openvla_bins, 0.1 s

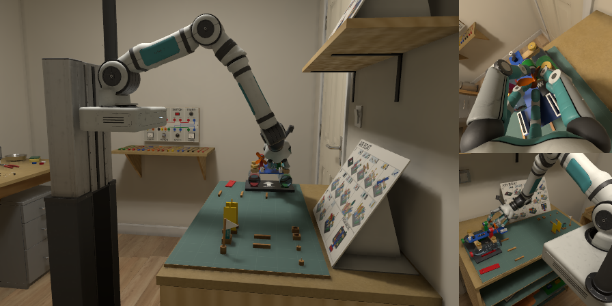R 204 26 1365, 22 37 90, -3 93 -38, 41, tips 0 -29 147, 16 -5 150, 17 23 146, -16 23 147, -15 -4 149. Base. Camera 1245, 1 -99 -15

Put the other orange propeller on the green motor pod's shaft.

128 128 128 128 128 128 66 128 128 128 132 128 129 128 128 128 128 128 128 125 127 129 128 128 128
